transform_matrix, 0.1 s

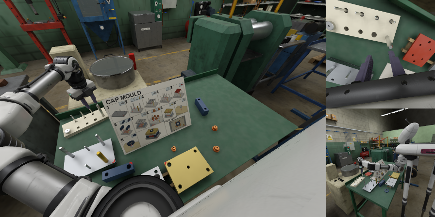R 823 123 158, 0 0 -100, 60 -80 0, 36. Base. Head -26 47. Camera 242 -35 606, 62 -30 -73, -43 -90 0
matrix: 0.801 0.598 -0.003 0.823 0.598 -0.801 0.002 0.123 -0.002 -0.004 -1.000 0.158; gripper: 0.036
base: 0.000 0.000 0.000
head: -0.448 0.817

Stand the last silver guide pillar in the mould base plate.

matrix: 0.802 0.598 0.004 0.844 0.598 -0.802 0.004 0.107 0.005 -0.001 -1.000 0.157
